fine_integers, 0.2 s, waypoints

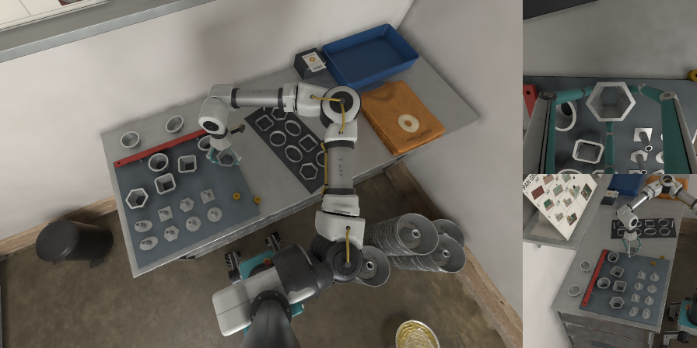R 539 -49 65, 0 0 -100, -89 45 0, 60, tips 0 -35 199, 32 18 199, -32 18 199. Base. Camera 117 -27 915, 33 -14 -93, -38 -92 0
53859,-4937,6462,16452,-26737,-12,5991,0,-3514,19850,3201,1843,19915,-3219,1825,19926,0,0,0

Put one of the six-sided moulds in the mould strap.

54962,-7247,10959,16822,-26525,18,4493,0,-2815,19734,2169,1254,19669,-2168,1245,19669,1,1,0
